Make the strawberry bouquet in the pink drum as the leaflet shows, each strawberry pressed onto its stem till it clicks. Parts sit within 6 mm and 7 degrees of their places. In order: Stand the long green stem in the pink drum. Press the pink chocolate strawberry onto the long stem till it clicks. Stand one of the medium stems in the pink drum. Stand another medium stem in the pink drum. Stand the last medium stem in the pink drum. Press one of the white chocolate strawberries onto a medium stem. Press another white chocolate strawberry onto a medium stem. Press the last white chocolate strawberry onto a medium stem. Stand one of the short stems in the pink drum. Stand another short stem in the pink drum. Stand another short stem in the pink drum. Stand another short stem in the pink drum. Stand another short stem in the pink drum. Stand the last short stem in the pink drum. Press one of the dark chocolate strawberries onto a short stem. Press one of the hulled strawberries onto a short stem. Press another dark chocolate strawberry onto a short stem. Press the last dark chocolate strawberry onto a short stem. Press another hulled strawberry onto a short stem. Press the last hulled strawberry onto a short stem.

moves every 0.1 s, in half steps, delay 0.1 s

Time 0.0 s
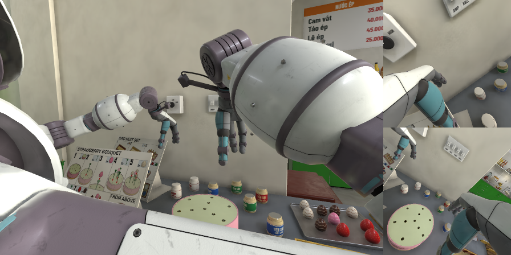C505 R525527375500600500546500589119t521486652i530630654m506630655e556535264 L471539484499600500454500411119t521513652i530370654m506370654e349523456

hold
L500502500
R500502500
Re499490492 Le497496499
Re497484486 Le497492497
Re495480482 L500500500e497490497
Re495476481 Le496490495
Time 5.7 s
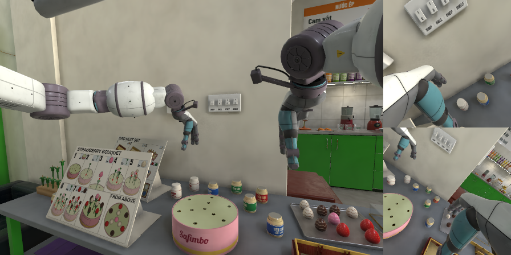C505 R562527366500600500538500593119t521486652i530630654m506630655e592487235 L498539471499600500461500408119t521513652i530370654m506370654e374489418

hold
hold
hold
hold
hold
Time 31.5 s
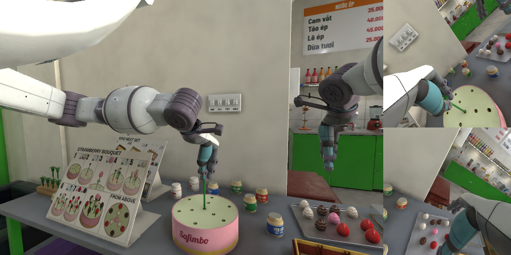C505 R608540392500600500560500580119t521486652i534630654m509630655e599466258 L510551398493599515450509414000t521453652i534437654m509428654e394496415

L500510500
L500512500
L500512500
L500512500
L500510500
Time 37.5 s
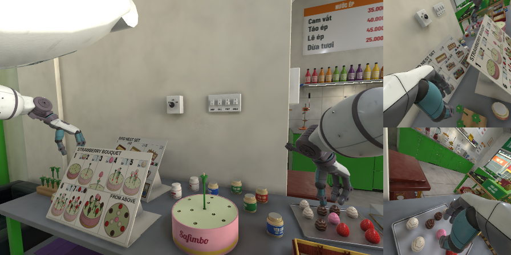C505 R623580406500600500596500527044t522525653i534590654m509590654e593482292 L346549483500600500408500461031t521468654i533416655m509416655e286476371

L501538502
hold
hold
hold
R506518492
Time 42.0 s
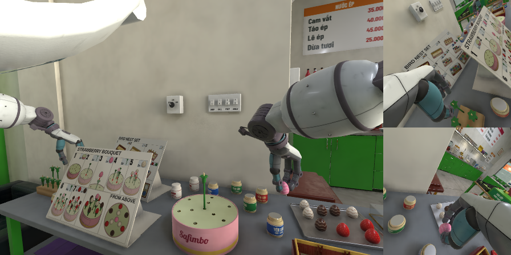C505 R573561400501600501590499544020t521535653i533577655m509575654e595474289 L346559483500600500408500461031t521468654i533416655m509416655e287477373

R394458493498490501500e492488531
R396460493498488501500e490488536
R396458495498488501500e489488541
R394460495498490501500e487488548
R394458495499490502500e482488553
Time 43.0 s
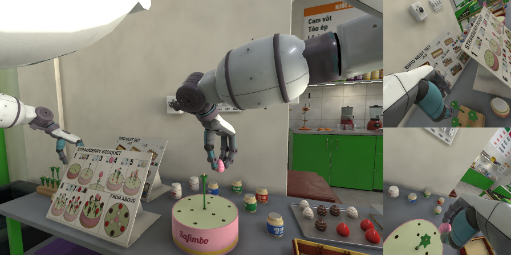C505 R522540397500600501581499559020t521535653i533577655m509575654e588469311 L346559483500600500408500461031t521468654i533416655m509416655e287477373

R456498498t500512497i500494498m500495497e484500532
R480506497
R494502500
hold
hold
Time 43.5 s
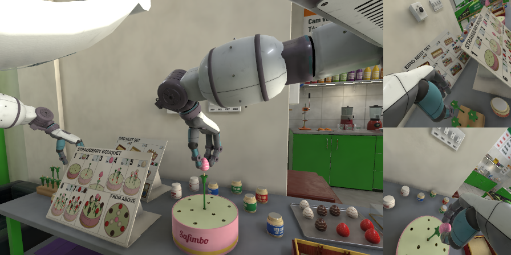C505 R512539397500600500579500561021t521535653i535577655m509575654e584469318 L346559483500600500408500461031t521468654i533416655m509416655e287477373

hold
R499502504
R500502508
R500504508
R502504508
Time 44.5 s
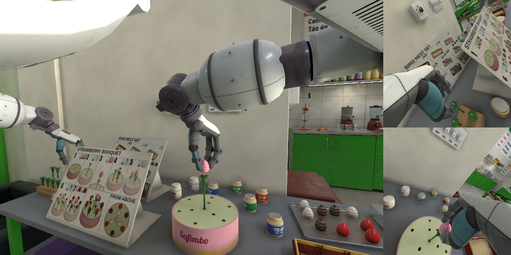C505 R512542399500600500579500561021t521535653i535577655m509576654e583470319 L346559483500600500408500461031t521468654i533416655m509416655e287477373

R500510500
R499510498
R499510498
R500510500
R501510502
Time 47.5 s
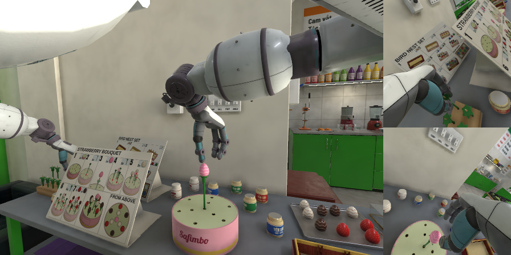C505 R518535401500600500579500561045t521525653i534590655m509591655e585467315 L347573483500600500408500461007t521456654i533427655m509429655e290482375

R601522527e526506445 Lt501487496i499507498m500503498
R600524529e522508448 Lt501486496i499507498
R598528528e520510453 Lt501487496i499507498m500505498
R597534526e516512460
R598534528e513512465 Li499507498
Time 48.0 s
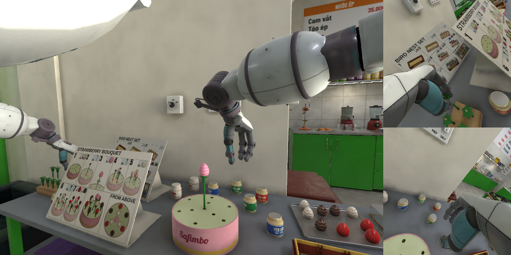C505 R544541407499600499579501561045t521525653i534590655m509591655e591468302 L347573483500600500408500461003t521453653i534429655m509430654e290482375

R598532528e510510470
R598534528e508512477
R597536526e507514479
R598534528503500497500e504512484
R598534528e502512491
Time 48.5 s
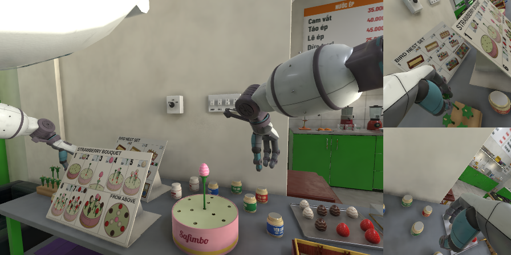C505 R569549415499600499579501561045t521525653i534590655m509591655e593471296 L347573483500600500408500461002t521453653i534429655m509430654e290482375

R596536529e501514496
R595538527e500514500
R595540527
R593544527
R587550527
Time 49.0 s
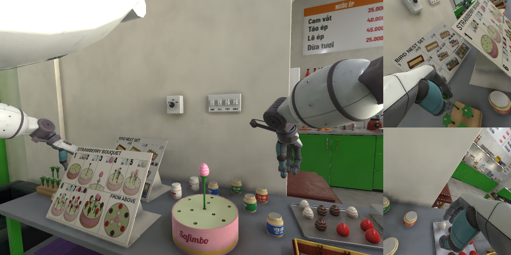C505 R595559422500600499579501561045t521525653i534590655m509591655e593474296 L347573483500600500408500461002t521453653i534429655m509430654e290482375

R582558524
R568566520e488526524
R553570516e487526527
R532562510
R514552504
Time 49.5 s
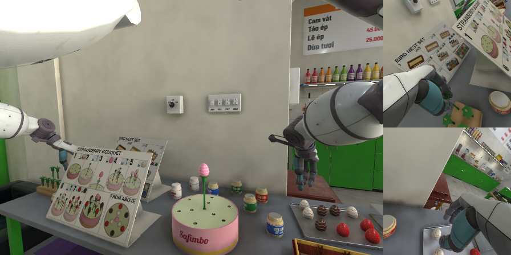C505 R613575427500600500579501561045t521525653i534590655m509591655e590481302 L347573483500600500408500461002t521453653i534429655m509430654e290482375

R503530503
hold
R499502498500500500500
hold
hold
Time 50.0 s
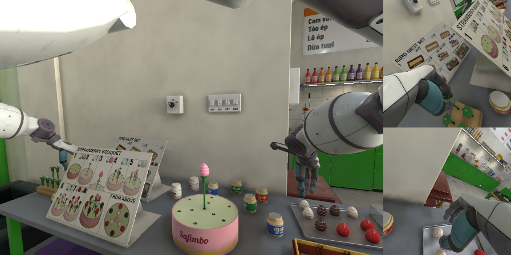C505 R614580427500600500579500561045t521525653i534590655m509591655e589485304 L347573483500600500408500461002t521453653i534429655m509430654e290482375

L500486500
L500468500
L500448500
L500438500
L499428498
L500422500e489472491
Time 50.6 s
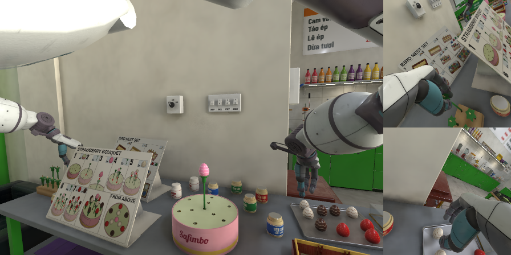C505 R614580427500600500579500561045t521525653i534590655m509591655e589485303 L347563483500600500408500461002t521452653i534430655m509430654e288479373

L500410500
L500396500499502498500
L500388500499504498500
L503390497498506499500t502488496i498508497m499506497
L515394494498506501500t502486496i498509497m499507497
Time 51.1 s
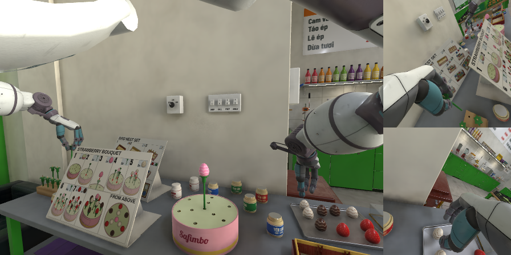C505 R614580427500600500579500561045t521525653i534590655m509591655e589485303 L347535483501600500407501463002t521452653i534430655m509430654e285472371

L532400487500506500500t502484495i498510496m499508496
L555416476500506500500e501480502
L575436466498506501500
L591456461498506499500t502484494i498508497m500507497
L599476459499506498500
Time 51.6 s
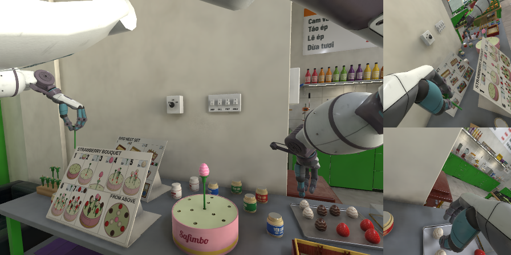C505 R614580427500600500579500561045t521525653i534590655m509591655e589485303 L357514478501600500405501468001t521452653i534431654m509431654e285468371

L602490456499506498500
L601498454499506498500
L601502454499506498500e513498515
L601504454499506498500e516498518
L602504456499506498500e522500525
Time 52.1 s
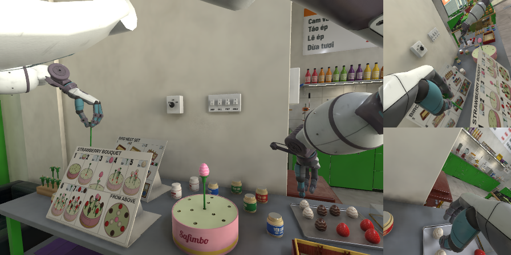C505 R614580427500600500579500561045t521525653i534590655m509591655e589485303 L384512466501600500404501472000t522451652i534430654m509430654e288469375

L601508454499506498500e525504528
L602506456499506498500
L601506454499506498500
L601506454499506498500
L601506454499506498500e538502537
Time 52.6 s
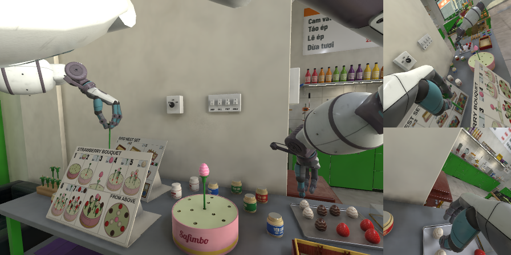C505 R614580427500600500579500561045t521525653i534590655m509591655e589485304 L411513454502600500403502478000t522451652i534430654m509430654e295470383

L601504454501506498500e543500540
L601504454501506498500e547502541
L602504456499506498500e552504543
L602504456499506498500e559504545
L603508454500506500500e563506544
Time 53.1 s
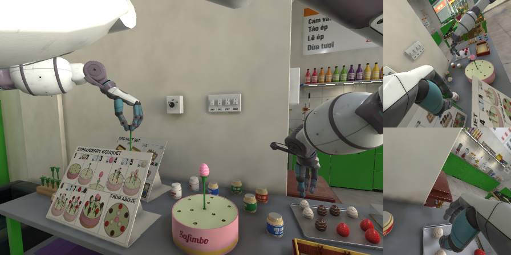C505 R614580427500600500579500561045t521525653i534590655m509591655e589485303 L438514442503600500402503483000t522451652i534430654m509430654e308470394

L601506454501506498500e567504543
L601502454501506498500e570502542
L601508452499506498500e574506541
L601504454499506498500e580504539
L602506456499506498500e583502536
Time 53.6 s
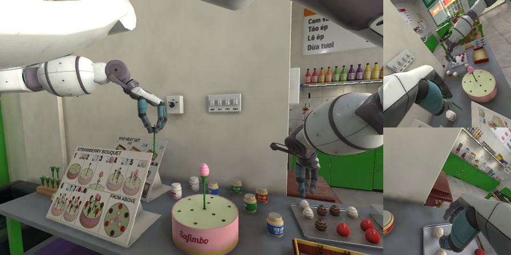C505 R614580427500600500579500561045t521525653i534590655m509591655e589484303 L467516429503600499401503489000t522451652i534430654m509430654e331471408

L601510454502506499500e587504535
L601508454501506498500e589504533
L599516455e589508528
L598526457499504498500e590514522
L592540459501506498500e586522517
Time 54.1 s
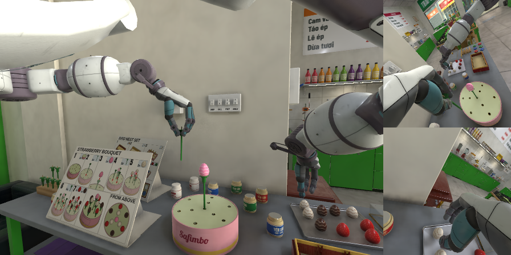C505 R614580427500600500579500561045t521525653i534590655m509591655e589485303 L491519418503600499400503493000t522451652i534430654m509430654e350472415

L583556463501506498500e578530511
L564582469502506499500e562544505
L546592480501506498500e544550500
L522594489e520552496
L505588496499502498500e505548494
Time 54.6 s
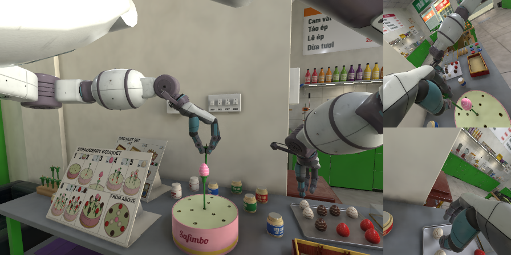C505 R614580427500600500579500561045t521525653i534590655m509591655e589484303 L511535409504600500400504498000t522451652i534430654m509430654e369481418

L499566502
L498548501
L498528499
hold
L501500502502500499500
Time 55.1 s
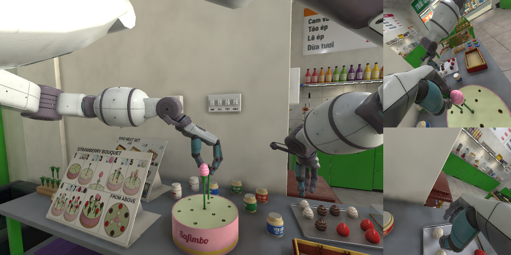C505 R614580427500600500579500561045t521525653i534590655m509591655e589485304 L512551409504600499400504499000t522451652i534430654m509430654e370490416

hold
hold
hold
L498504501504500499500
L498508501508500498500
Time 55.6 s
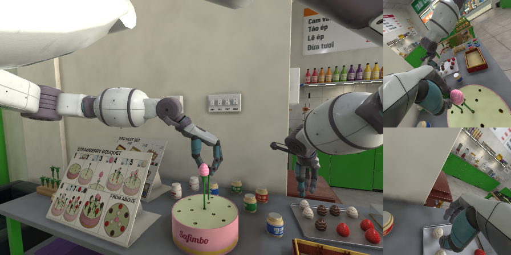C505 R614580427500600500579500561045t521525653i534590655m509591655e589485303 L512551409505600500400505499000t522451652i534430654m509430654e370490416

L498510499508500498500
L498508499508500500500
L498510501506500500500
L500510500
L500512500
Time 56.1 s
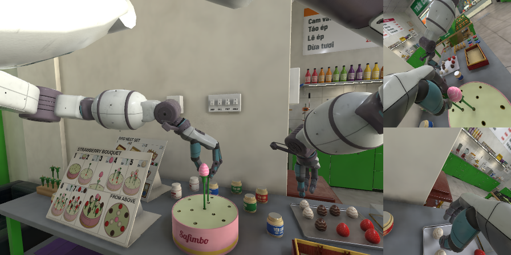C505 R614580427500600500579500561045t521525653i534590655m509591655e589485303 L512553409506600507400506500000t522451652i534430654m509430654e369491416

L501512502
L500512500
L500510500
L500510500
L500512500
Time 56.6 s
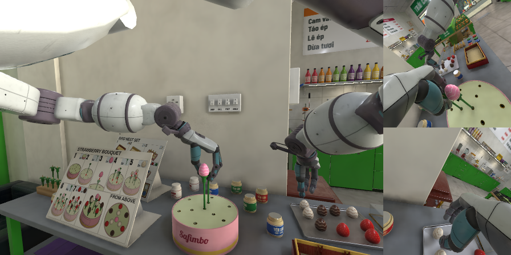C505 R614580427500600500579500561045t521525653i534590655m509591655e589485303 L512557409506600507400506500000t522451652i534430654m509430654e369493416

L500512500
L500512500
L500510500
L500510500
L500510500
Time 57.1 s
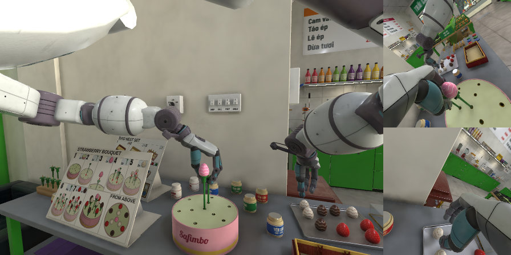C505 R614580427500600500579500561045t521525653i534590655m509591655e589485303 L512559409506600507400506500000t522451652i534430654m509430654e369494415

L500512500e500500500
L500512500
L500510500
L500510500
L500510500
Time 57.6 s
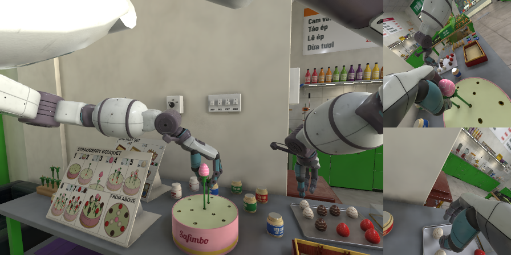C505 R614580427500600500579500561045t521525653i534590655m509591655e589485303 L512562409506600506400506500000t522451652i534430654m509430654e370495415

L500510500
L500512500
L500512500
L500510500
L500500500
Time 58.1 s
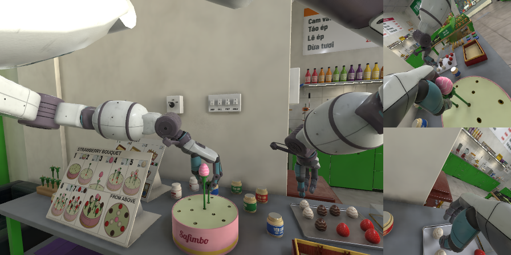C505 R614580427500600500579500561045t521525653i534590655m509591655e589485303 L512565409506600507400506500000t522451652i534430654m509430654e370497415

hold
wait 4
L500502500
Lt501491497i499504499m500502498
Lt500505500i500494500m500494500
Lt500515501i501487501m500488501
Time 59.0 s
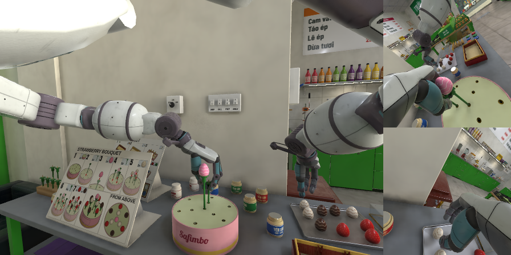C505 R614580427500600500579500561045t521525653i534590655m509591655e589485303 L512565409506600507400506500000t522451652i534430654m509430654e370497415

Lt499517501i500489500m500487501
Lt499514501i499490500m500490501
L500488500t500506500i499496500m500496500
L500476500
L500464500
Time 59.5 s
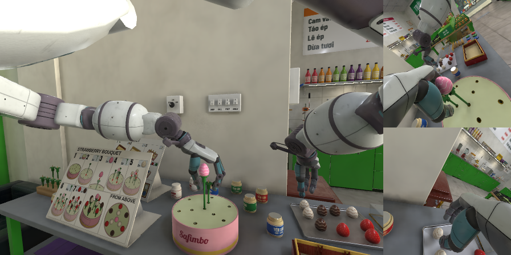C505 R614580427500600500579500561045t521525653i534590655m509591655e589485303 L512564409506600507400506500031t521468653i533416654m509416655e370496415

L498456501
L492440502i500501500
L483426507500498500500e481456507
L461418517500496500500e459450503
L436416529498494501500e435450498
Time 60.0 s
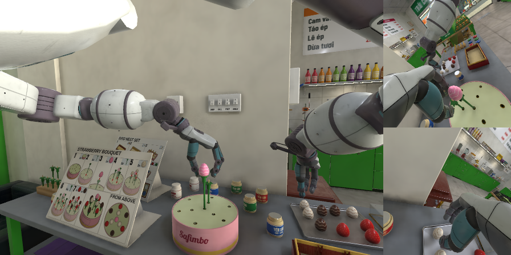C505 R614580427500600500579500561045t521525653i534590655m509591655e589485303 L510550410506600507400506499031t521468653i534416655m509416655e367489416

L410430541498492501500e410458491
L391450548496492501500e397468482
L382470553496492501500e390476471
L381480555498490501500e390480465
L378492554499490502500e395486460
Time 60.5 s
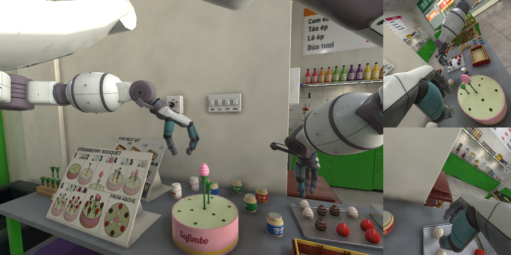C505 R614580427500600500579500561045t521525653i534590655m509591655e589485303 L487534421506600506400506493031t521468653i534417655m509416655e344479412

L378498554497492503500e397490455
L379492556499492502500e403488451
L379494556499492502500e408488448
L378498554499492502500e414490446
L379494556498490501500e422488446
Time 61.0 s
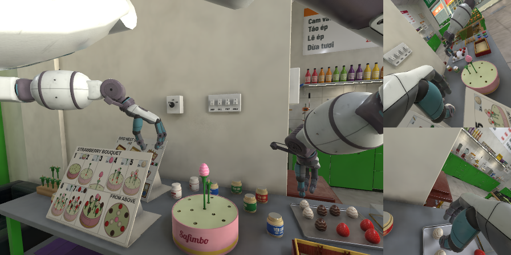C505 R614580427500600500579500561045t521525653i534590655m509591655e589485303 L455532435504600505401505485031t521468653i534417655m509416655e317476400

L378496554497490503500e428488446
L378496554497492503500e434490446
L381494555499492502500e441488448
L380498553499490502500e448490450
L380496553498490501500e453490451
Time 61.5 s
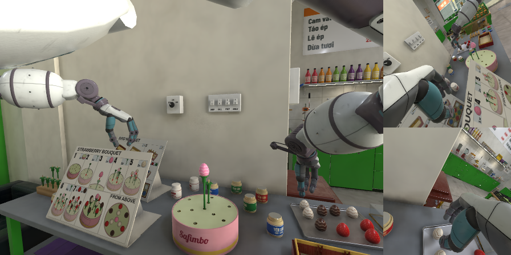C505 R614580427500600500579500561045t521525653i534590655m509591655e589485303 L423531449503600504403504477031t521468653i533417655m509416655e298473385

L379492556498492501500
L378496554499492502500
L378498554499490502500
L381496555499490502500
L380494553499492502500
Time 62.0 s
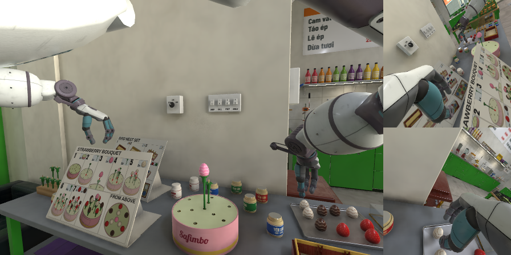C505 R614580427500600500579500561045t521525653i534590655m509591655e589485304 L390530463503600503405503469031t521468653i533417655m509416655e287472373

L378496554499492502500
L378496554499490502500e487490483
L378498554499490502500
L381496555501490502500
L380500553499492502500
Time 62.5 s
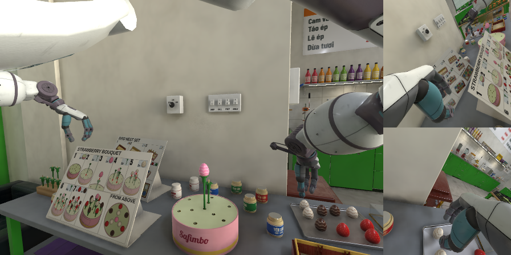C505 R614580427500600500579500561045t521525653i534590655m509591655e589485303 L358529477502600502408502461031t521468653i533417655m509416655e283470369

L382508553499492502500
L386524552499492502500
L392540550499490502500e519508522
L410566543499490502500e521512521
L432584532501492502500e520520525
